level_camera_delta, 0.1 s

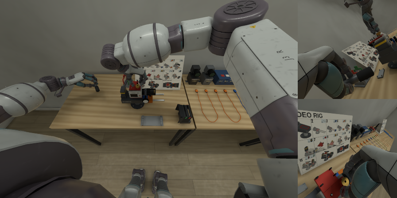R -79 474 474, -5 100 0, 91 4 40, 35, tips 21 30 153, 34 85 155, 9 85 154. L -430 562 557, 55 77 33, -67 64 -38, 14, tips 22 -39 153, 34 -73 155, 9 -74 154. Base. Head 8 54. Camera 718, 0 81 59, 100 0 0

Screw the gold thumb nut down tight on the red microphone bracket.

R502499500499446499502t500499500i500501500m500500500 L501500500500500500486t501482495i498509497m499509496 B500500500
